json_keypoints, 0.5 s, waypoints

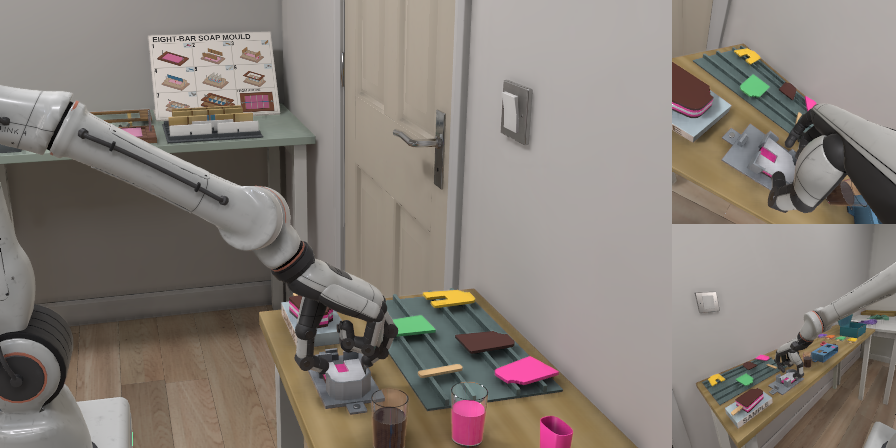R 515 5 905, 0 -3 -100, 100 4 0, 31, tips 22 30 160, 22 103 160, 9 62 98, -14 59 84, -31 56 77. Base. Camera 247 -1126 1538, 21 92 -33, 98 -22 0
{"arm": {"points": [514.1, 9.3, 1025.0, 489.0, 4.4, 905.0, 540.3, 6.5, 905.1], "thumb": [22.1, 29.9, 159.8], "index": [22.4, 103.0, 160.3], "middle": [9.0, 61.9, 97.9], "ring": [-14.1, 58.9, 84.2], "little": [-30.8, 55.9, 76.6]}, "base": [0.0, 0.0, 0.000]}

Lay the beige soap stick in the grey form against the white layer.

{"arm": {"points": [526.8, 7.7, 1052.1, 509.9, -2.1, 931.8, 549.5, 11.0, 932.4], "thumb": [23.9, 35.1, 154.8], "index": [24.6, 94.0, 156.5], "middle": [9.0, 61.4, 105.3], "ring": [-14.1, 57.3, 93.8], "little": [-30.2, 55.6, 84.2]}}
